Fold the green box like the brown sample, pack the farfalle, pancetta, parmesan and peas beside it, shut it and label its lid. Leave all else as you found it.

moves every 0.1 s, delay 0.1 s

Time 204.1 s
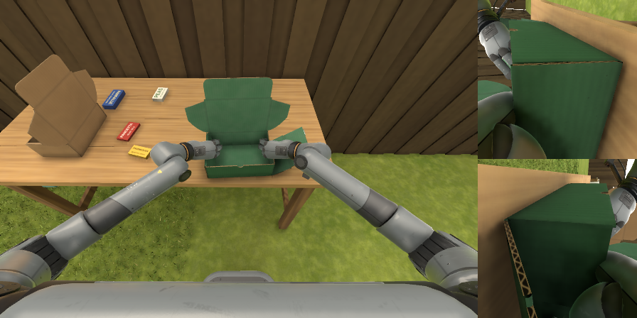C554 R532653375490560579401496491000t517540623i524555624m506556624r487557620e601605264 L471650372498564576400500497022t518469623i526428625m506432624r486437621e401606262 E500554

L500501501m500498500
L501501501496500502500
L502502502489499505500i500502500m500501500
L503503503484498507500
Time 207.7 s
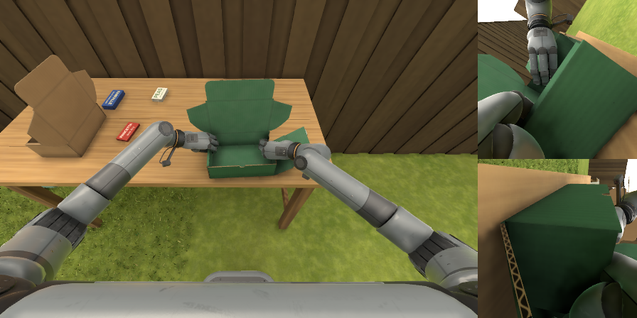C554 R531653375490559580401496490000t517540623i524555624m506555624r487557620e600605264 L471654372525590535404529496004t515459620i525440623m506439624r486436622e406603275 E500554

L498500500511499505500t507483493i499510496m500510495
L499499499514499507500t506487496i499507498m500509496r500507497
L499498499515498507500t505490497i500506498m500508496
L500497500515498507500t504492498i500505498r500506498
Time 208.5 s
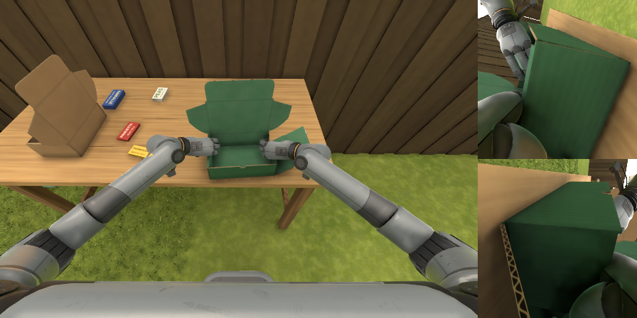C554 R532653375490559580401496491000t517540623i524555624m506555624r487557620e601605264 L471651372503572569400506499005t521461622i525439623m506440624r486439620e403607264 E500554

L501498500514498508500t498495499r500502499
L501500500509498505500
L500501501504499502500t498493498
hold
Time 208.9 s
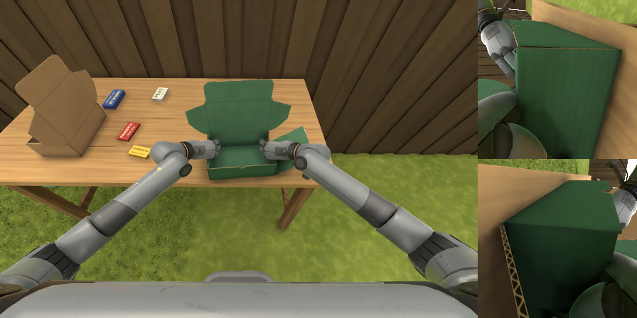C554 R532653375490559580401496491000t517540623i524555624m506555624r487557620e601605264 L471650372498566575400500497006t520462623i525439623m506440624r486440620e406610260 E500554

Lt498493498i500503500r500499500
Rt502507498i499493498m500499500 Lt498494498
R501506500t501502499i500498499m500499500 L500503501t498496498i500502500m500505498r500499501
R501505500t500499500i500501500m500501500r500501500 L500504502t498496499i500501500r500499501
R501504501t500499500i500501500r500502500 L500506502t498497499
Rr500501500 L500507501m500504499
R502503501m500501500r500501500 L500508501
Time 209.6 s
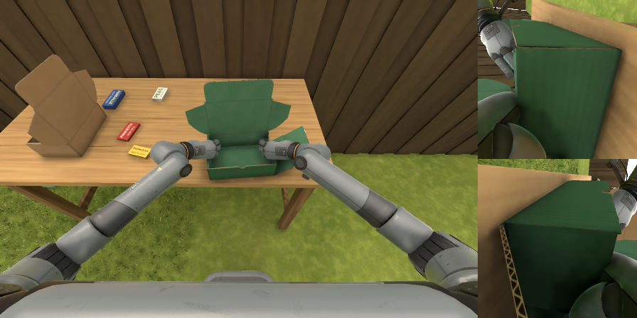C554 R531653375490559580401496490002t517538623i524557625m506556624r486559620e601605264 L471651372498566575400500497006t518463623i525439624m506441624r486438621e406610260 E500554

R502502501t500496500i500504500m500504500r500504500 L500509501
Rt500491500i501508499m500507500r499506500
Rt500491500i501507500 Lm500503499
R501503501
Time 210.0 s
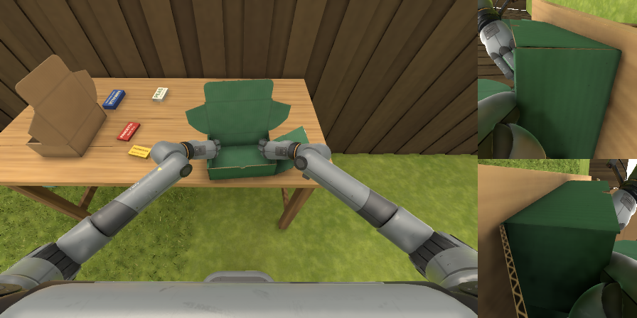C554 R532653375490559580401496490015t517531623i525563624m506562624r486564620e601605264 L471651372498566575400501497006t518463623i525440624m506441624r486438621e406610260 E500554

Rm500502501 Lt500497499
R501500500t500497500i500503500m500504500r500503500
R501482494t500496500i500504500m500505500r500504500 L499510501i501500500
R503463489500500500500t500497501 L499513501
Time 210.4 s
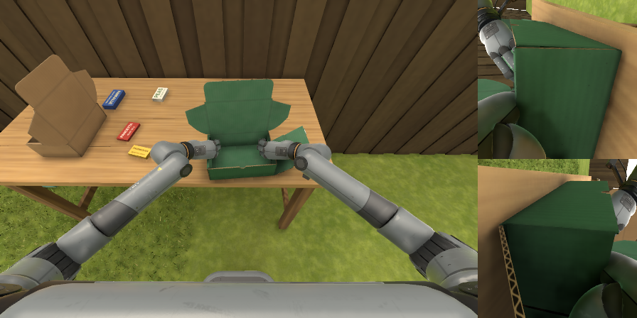C554 R532650373490559580401496490023t517527623i525566624m506566624r486567620e602604263 L471651372498566575400501497007t517464623i525440624m506441624r486438621e405610260 E500554

R509458490496500500500t500495500i500505500m500505500r500505500 L499514501i500501499m500502499
R516465493491500500500t500497500i500503500m500503500r500503500 L499516501t500495498m500501500
R525473498487499500500t500495500i500505500m500505500r500505500 L499518501t501495499i500501500
R528479501484499500500 L498519500
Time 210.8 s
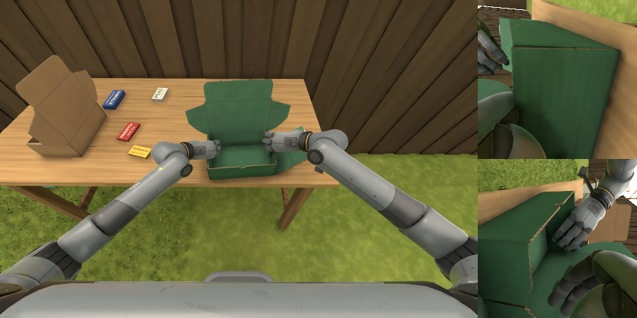C554 R538634369490567573401495491032t517523623i526571624m506571624r485571621e610596262 L471652373498566575400501497007t516464623i525440623m506441624r486438621e406610261 E500554

R518488503489500500500
R506497504
R501502503 L498518501
L498518501
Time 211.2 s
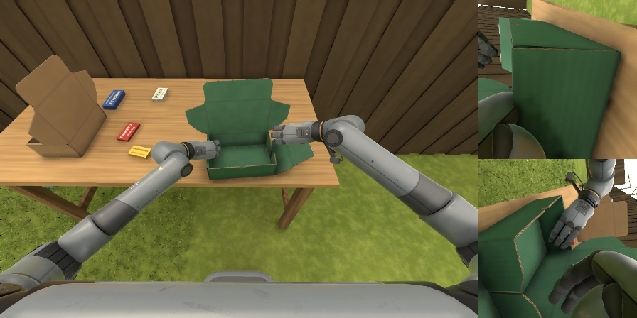C554 R543631369490574567401494491037t517520623i526574624m506574624r485574621e613591264 L471652373498567574400501496007t516464623i525441624m506442624r486438621e406610261 E500554

R502500503498500500500t500498500i500502500m500502500r500502500 L498516501t501496499
R514493503492500500500 L498508501t500498500m500501500
R527486503485500500500t500497500i500502500m500502500r500502500 L498499501t500501500i500499500m500499500
R533483502482500500500t500497500i500502500m500502500r500502500 L498497501i500498500m500499500r500498500
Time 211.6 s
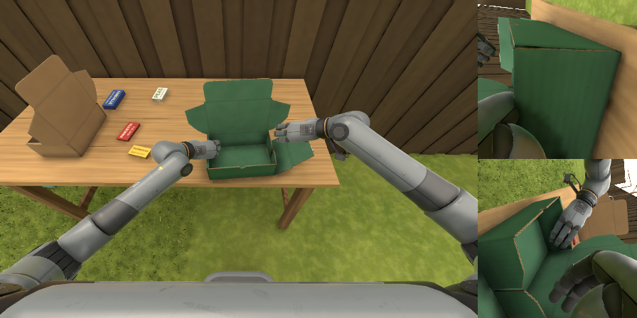C554 R551627368490583555401493492041t517518623i526576624m506576624r485576621e615587265 L471651372497567574400500497009t516465624i525440624m506441624r486438621e405610260 E500554

R535483501482499500500t500497500i500502500m500502500r500503500 L499498501t500500499i500501500m500501500r500499500
R537487500485499502500t500496500i500504500m500503500r500504500 Lt500501500i500499500m500500499
R540493500488499505500i500502500r500502500 Lt500504500i500497500m500496500r500497500
R546504501493498508500t500495500i500505500m500505500r500504500 L501504500r500498500
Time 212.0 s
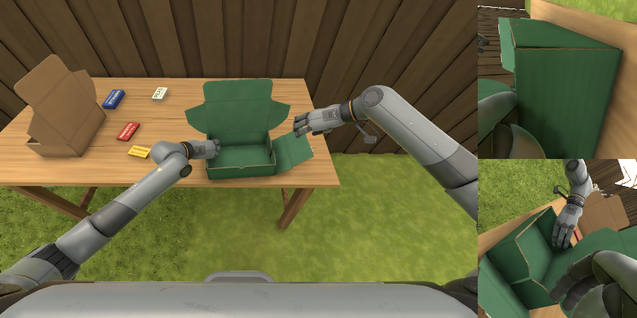C554 R565623367486591538401488492048t517515623i526579624m506579624r485579621e617581269 L471650372498565576400500497011t516467623i525439624m506440624r486437621e405610259 E500554

R547514502497497511500t500498500i500502500m500502500r500502500 L501508500501500500500t501498501i500501501m500502501r500503500
R537528502499497511500t500496500i500504500m500504500r500504500 L500508499t501496500
R524537504499497509500 L499507499t500495500i500504500m500505500r500504500
R511546504497496506500 Lt500499500i499506500m500506500r500505500
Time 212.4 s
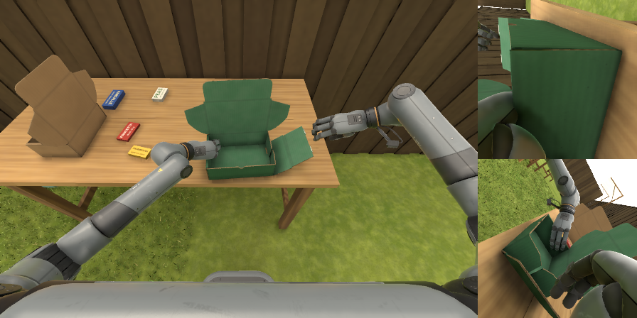C554 R581635369469589534405471488056t517510623i527583625m506583624r484583621e612586272 L470651372498565576400500497009t516466624i525440625m506442625r486440621e405610260 E500554

R502547503497495505500 Li499506500m500505500
R499531502 Li499506500m500500499r500505500
R499511501 Lt501495499i500502499m500501499r501507500
hold
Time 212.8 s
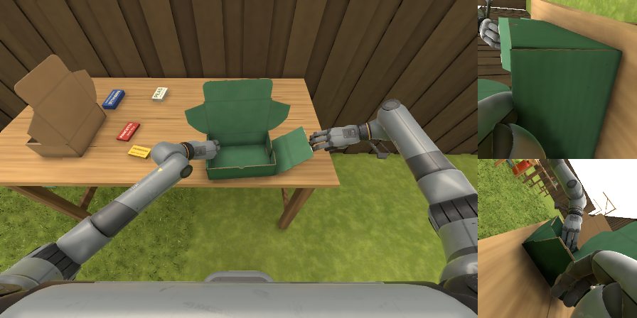C554 R581646369464588531407467485057t517510623i527583625m506584624r484584621e606590278 L471651372498565576400500497007t516467624i524444625m506443625r487445621e405610259 E500554

Lm500502500r500501500
Lr500502499
R500501501499500500500 Lr500503499
hold
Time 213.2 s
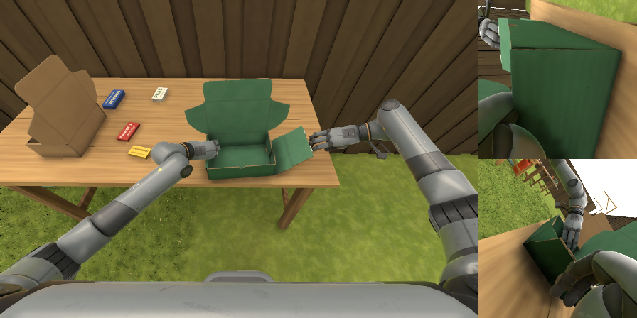C554 R581646369464588531407468485057t517510623i527583625m506584624r484584621e606590278 L471651372498565576400500497007t516467624i524443625m506444625r487445622e405610260 E500554

R500500501
hold
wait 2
R484493504498498500500 Lt501489497i500504499m500503499
R468484506494496501500 Lt502480493i499509497m500505498r500505498
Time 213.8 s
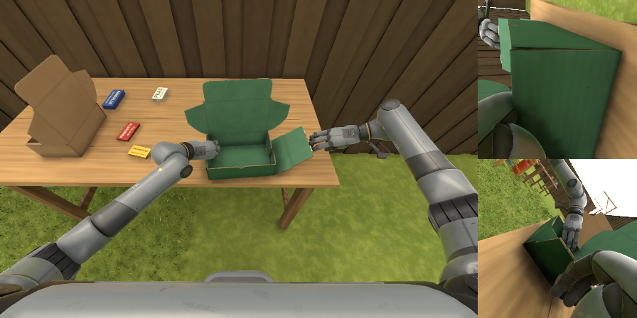C554 R577644370463589528407467484057t517510623i527583625m506584624r484584621e605590279 L470651372498565576400500497006t516466624i524444625m506444625r487445622e405610260 E500554

R462478505490497499500e497492511 Lt504472488i499513494m500507496r500506497
R464475502487499496500 Lm500507496
R466477499485501493500 Lt504472488i499513494m500508496
R466481499486501490500 Lt504473489i499513495
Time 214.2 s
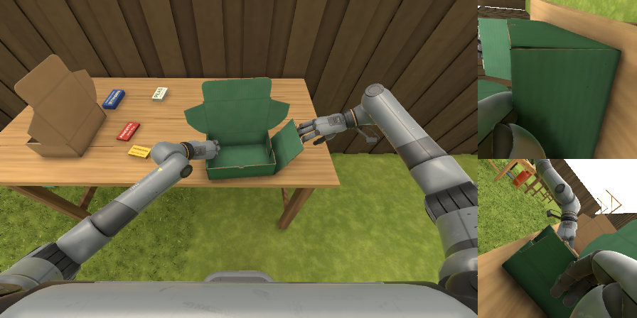C554 R562634369470595510405471489057t517510623i527583625m506584624r484584621e604586283 L471651372498566575400500497004t516465624i524444624m506445624r487445621e405610260 E500554

R462485499489501489500
R459489499492501489500
R459493498495501490500
R461496498497500491500
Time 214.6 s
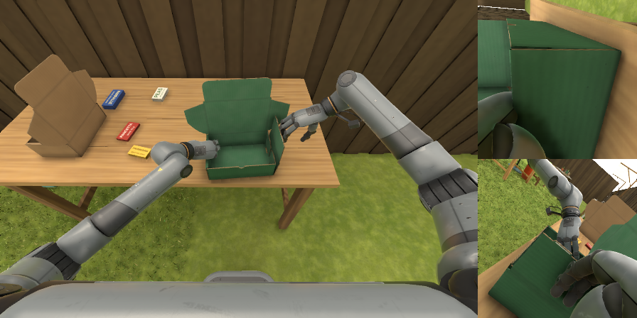C554 R545630368486599499401486493057t517510623i527583625m506584624r484584621e601584289 L471651372498566575400500497004t516465624i524444624m506445624r487446621e405610260 E500554

R464500498499500492500
R466504498500500492500
R468512498501500493500m500502501e489500509
R472517499501500493500m500503501
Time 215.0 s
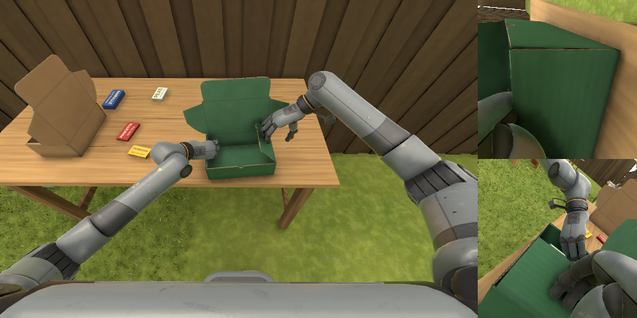C554 R533632367496600499400496493055t517510623i527580624m506582624r484584621e596584293 L471651372498565576400500497004t516465624i524445624m506445624r487446621e405610260 E500554

R483514499m500503501
Ri500504500
hold
Rm500503500
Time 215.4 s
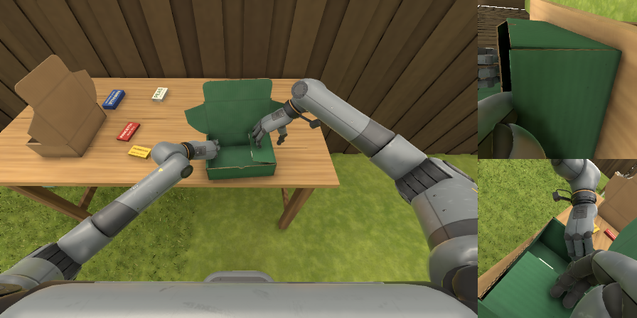C554 R529635366500600500400500493058t517510623i527584624m506583625r484584621e594584294 L471651372497566576400500496004t516465624i524445624m506445624r487446621e405610260 E500554

R500503501i500500501m500503500
R498514501i500499500
R497527501500499499500i500499500
R497533500500500498500
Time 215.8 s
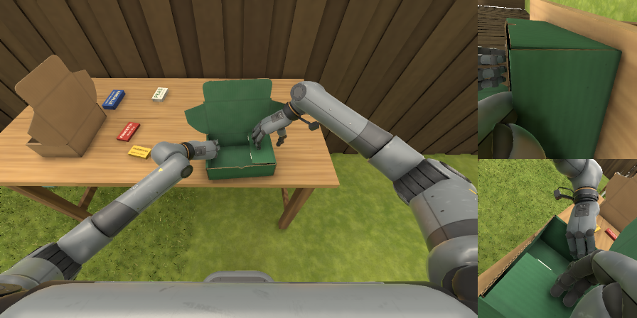C554 R529640367500600500400500493058t517510623i527584625m506584624r484584621e593586294 L471651372497566576400500496004t516465624i524445624m506445624r487446621e406610260 E500554

R497532500500500496500
R502525501501500491500
R505519502502500488500t500503500m500501500r500497500
R504511504505499490500t500506500i500496500m500498500r500495500
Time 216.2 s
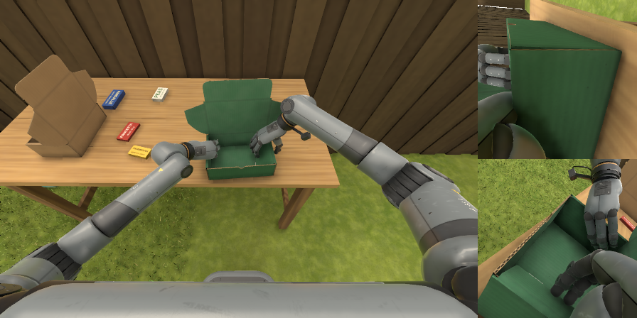C554 R530652367512599502401513493058t517511623i527584625m506586625r484582621e589588295 L471651372497565576400500497004t516465624i524445624m506445624r487446621e406610260 E500554

R501506506507499495500t500507500
R500504507509499497500t500506500i500495500m500497500
R500504507510498498500t500505500i500495500m500497500r500498500
R499504507510498498500t500504500i500494500m500497500r500497500
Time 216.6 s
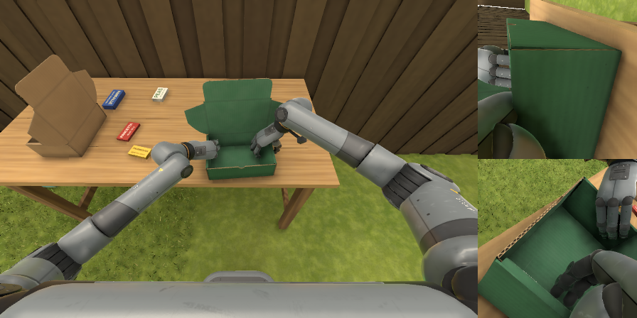C554 R530653370516597516402518492047t517518623i527581625m506583625r485578621e590589293 L471651372497566575400500496004t516465624i524445624m506445624r487446621e406610260 E500554

R499504507509498498500t500504500m500497500r500497500
R499503507509498498500t500503500i500494500m500497500r500496500
R499504507509498498500t500503500i500494500m500497500
R499504507510498498500t500503499m500497499r500497500
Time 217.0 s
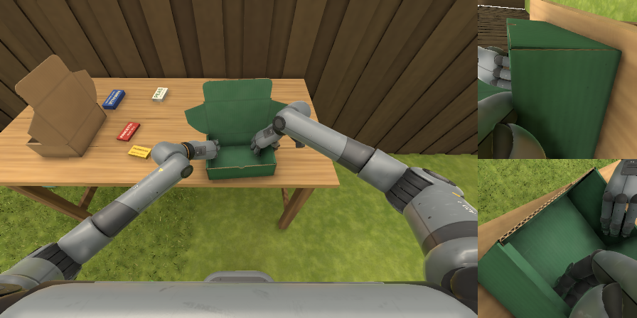C554 R529654373519594529403522492040t517522623i526576625m506579625r485574621e592590292 L471651372497566575400500496004t516465624i524445624m506445624r487446621e406610260 E500554

R499504507509499498500t500504499i500495499m500496499r500497500
R500503505505500498500i500495499r500497500
R501501502502500499500t500502500r500497500
Rt500503500m500498500
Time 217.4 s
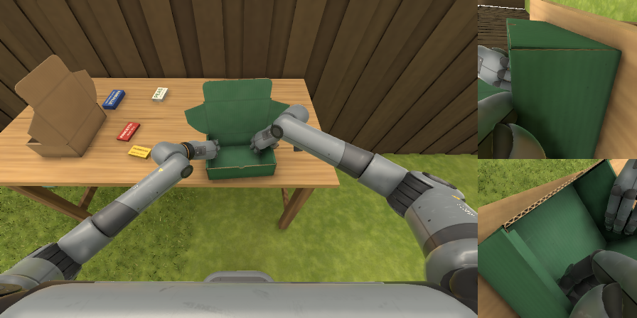C554 R529654374520591536403524493034t517525623i526574624m506576624r485571621e592591291 L471651372497566575400500496004t516465624i524445624m506445624r487446621e406610260 E500554

R502501501500500501500i500496500 Li499512496r500507497
R502501501499500505500m500498500r500499500
R503501501499500510500t500504499i500494499m500498500r500498500
R503501501499500512500t500505499i500494499m500498500
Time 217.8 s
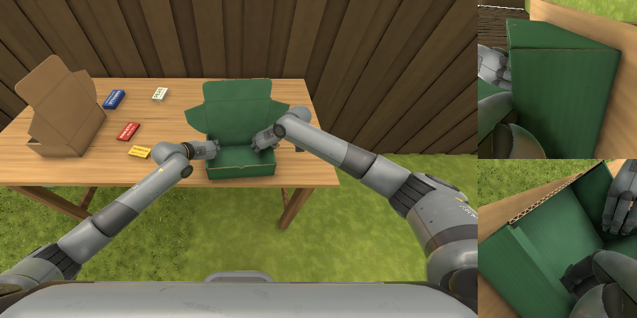C554 R530654374511593535401514493030t517527622i526573624m506573624r485569621e594591289 L471651372497566576400500497004t516465624i524445625m506445624r487446621e406610260 E500554

R503501502499500512500t500505499i499493499m500498500
R503501501499500512500t501505499i499493499m500498500
R503500501499500513500t501506499i499492499m500498500r500499500
R503501501499500513500t501507499i499491499m500498500r500498500
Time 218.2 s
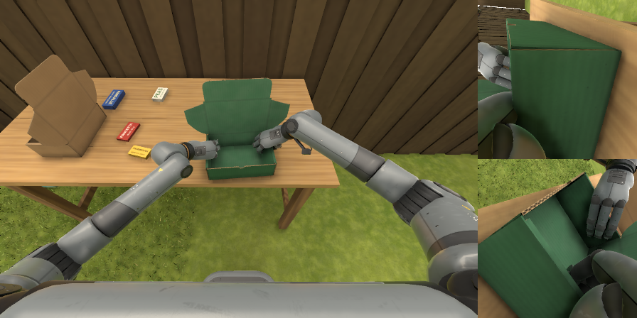C554 R531655374496594534400498493026t517529622i526572624m506571624r486568621e596593286 L471651372497566576400500497004t516465624i524445625m506445624r487446621e406610260 E500554

R503501502499500513500t501508499m500497500
R503501501499500512500t501509498i499490498
R502501501499500512500t501510497i499489497m500496499r500497499
R502502501499500513500t501511497i499488497m500495499
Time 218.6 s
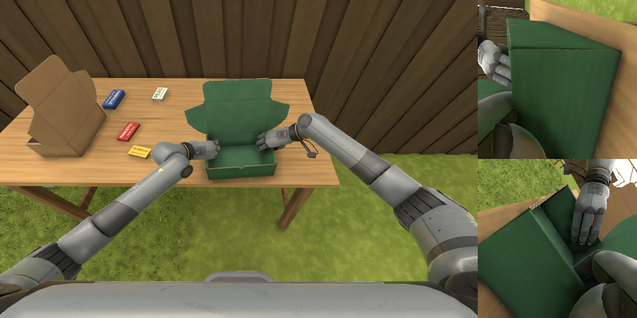C554 R531655375479592533402480493022t517531622i526569625m506570624r486568621e595596283 L471651372497566575400500496004t516465624i524445625m506445624r487446621e406610260 E500554

R502502501499500512500t502512497
R501501501499500507500t502513497r500496499
Rt502514496i499488497
Rt503515496m500495498
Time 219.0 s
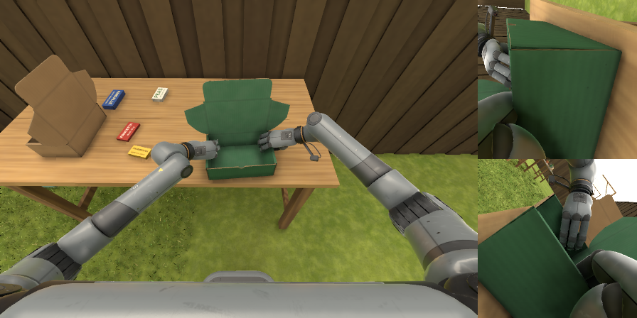C554 R531655375469590532405470493020t516532622i525568625m506569624r485569621e594598282 L471651372497566576400500496004t516465624i524445625m506445624r487446621e406610260 E500554

Rt503516495i499487497m500494498
R500501501501500500500
R500501501506501498500t503517494i499486496r500494498e507499495
R499500500511502495500t503516495i499487496
R499499499514502494500t503513496i499489496m500495498r500495499
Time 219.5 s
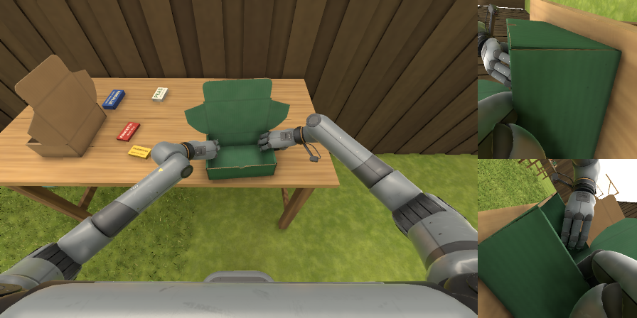C554 R531654375474587542403476491020t517532622i525568625m506568624r486567620e597598280 L471651372497566575400500496004t516465624i524445625m506445624r487446621e406610260 E500554

R500499499515502493500t502512497i499490498m500496499r500497499
R500498499515503493500t501511497i499491498m500497499
R501498499514503493500t501510497m500498499
R501499500514502493500t501509498r500499500
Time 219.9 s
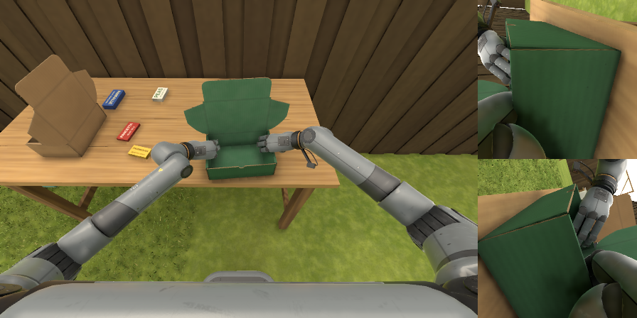C554 R531653374485578560401488491020t518532622i526569625m506568624r486566620e602598274 L471651372497565576400500497004t516465624i524445625m506445624r487446621e406610260 E500554

R501499500515502493500t500508498
R501499500515503493500i499491498
R501499500514503493500
R501500501509501495500t500507498m500499500
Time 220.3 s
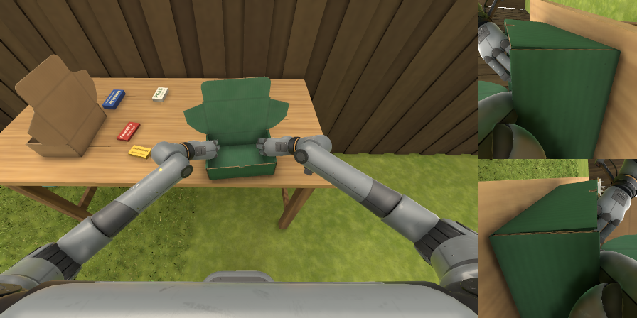C554 R531652374494566575400499492020t518532623i526570625m506567623r486565620e603602267 L471651372497565576400500497004t516465624i524445625m506445624r487446621e406610260 E500554

hold
Rt500506498
hold
Rt500509497i499488497m500499500
Rt501519493i499482495m500496499r500498500
Rt501518494i499485496
Rt500506499i500495499m500499500r500499500
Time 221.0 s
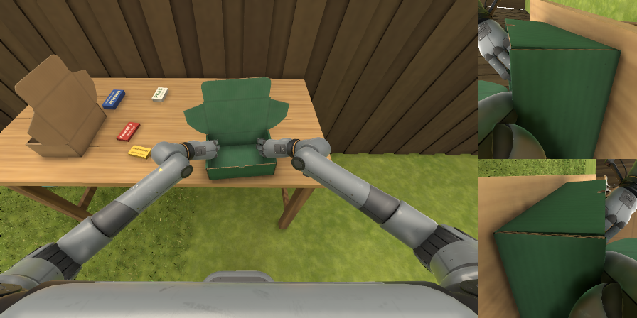C554 R531652374494565576400500492018t518533622i526570625m506566624r486564620e602602267 L471651372497565576400500497004t516465624i524445625m506445624r487446621e406610260 E500554

Rt500498500i500501500m500501500r500502500 Lt504473489i499512495m500507497r500507496
Ri500501500m500502500r500503500
Rt500497500i500501500m500503500r500504500
Ri500501500
R500501501499501499500
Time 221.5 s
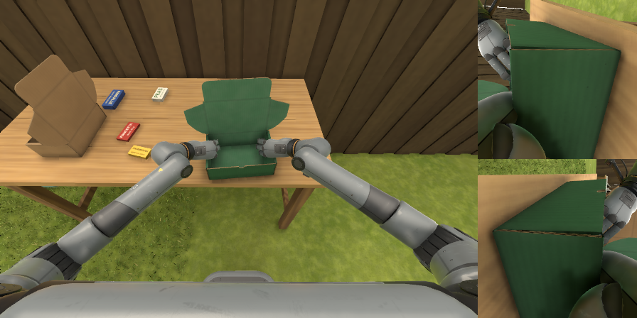C554 R532651374494565576400500492024t518531622i526573625m506569624r486567620e602602267 L471651372497566575400500496004t516465624i524445625m506445625r487446621e406610260 E500554

R499501502493501496500m500499500
R497502502487501493500m500498500
R496503503484502491500 L498506500
R496503503483502490500i500498499
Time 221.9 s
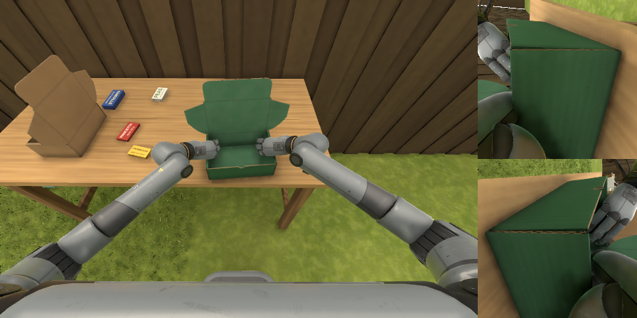C554 R531652374502576565400508494025t518530623i526574625m506569624r486568620e599601272 L471651372497566575400500496004t516465624i524445625m506445625r487446621e406610260 E500554

R496503503483502490500
R496503502483502491500i500498500
R496503503483502491500i500498500
R496504502484502491500
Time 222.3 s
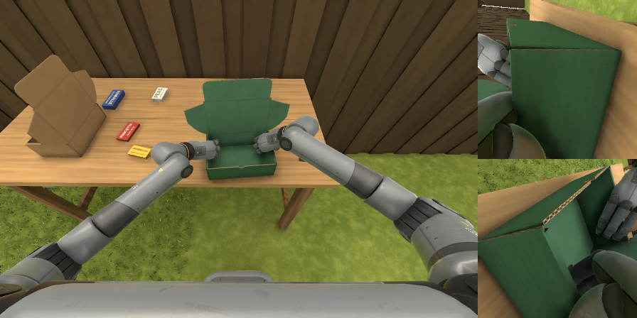C554 R530654375513587547402518494026t517528623i526573625m506568624r486568620e593597284 L471651372497566575400500496004t516465624i524445625m506445625r487446621e406610260 E500554

R497502502490501494500
hold
R499502500499500500500t500504499m500499499
Rt500503500i500497500m500499500r500499501 L499506500
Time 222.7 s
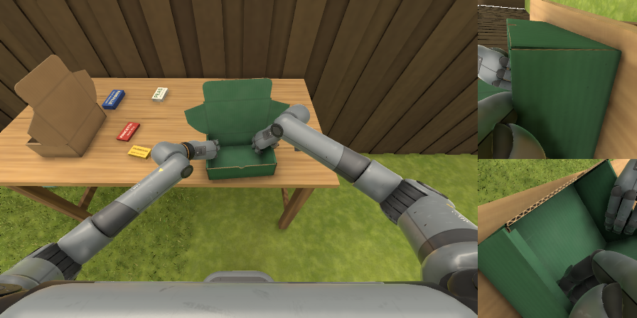C554 R530654375520591536403524492028t518527623i526572625m506569624r486568620e590595288 L471651372497566575400500496004t516465624i524445625m506445625r487446621e406610260 E500554

Rt500511498i499493499m500497500r500497501
R499501501t502519494i499488497m500495499
Rt502522493i499487497m500494498
Rt502520494i499488497r500499500
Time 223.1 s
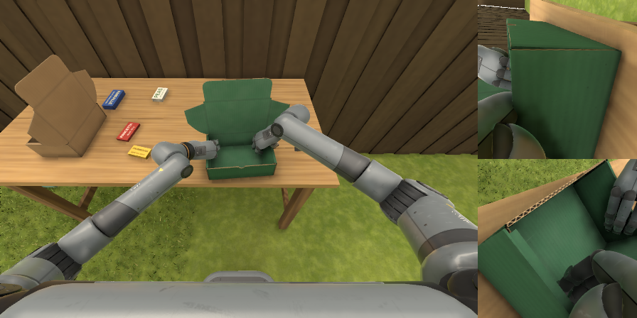C554 R530654374520591536403524492025t517528623i526571625m506568624r486566621e590595288 L471651372497566575400500496004t516465624i524445625m506445625r487446621e406610260 E500554

R499501501t503522493i499487497m500493498r500499500
Rt504530488i499483495m500491497
R498501501500500500500t504530488i499483495
R498501501500500505500t504531487i499483494m500491497r500498500
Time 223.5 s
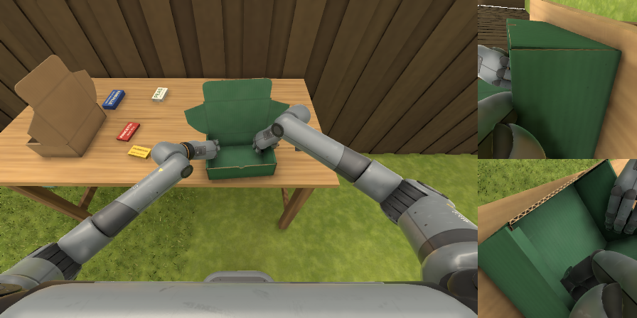C554 R530654375520591536403524493017t517532622i525567624m506565623r486565621e590595288 L471651372497566575400500496004t516465624i524445625m506445625r487446621e405610260 E500554

R498500501500500510500
R498501500499500513500t505527488i499487495m500494498r500497500
R497501500499500513500t505526489i499489497m500494499r500497500
R496501500499499513500 L500506500
